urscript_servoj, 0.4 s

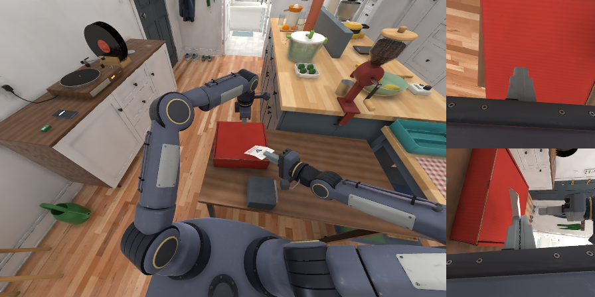R joints 78 31 77 140 -55 -13 -101, 414 -115 192, 64 67 -36, 26 25 93, 0. L joints -17 56 19 53 -35 75 -48, 612 -11 182, 14 -7 -99, -99 -10 -13, 0. Torso joints 421. Base. Camera 47 10 687, 60 9 -80, 15 -99 0
servoj([1.3549, 0.5468, 1.3455, 2.4521, -0.9522, -0.2199, -1.7569]) # right
rq_move(255) # right
servoj([-0.2938, 0.9860, 0.3390, 0.9266, -0.6179, 1.3175, -0.8362]) # left
rq_move(255) # left
set_torso([0.421])
set_base([0.000, 0.000, 0.0000])

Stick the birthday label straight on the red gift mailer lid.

servoj([0.7279, 0.3714, 0.8509, 2.4947, -0.3324, -0.5849, -2.0575]) # right
rq_move(249) # right
rq_move(249) # left
set_base([0.000, 0.000, -0.0001])
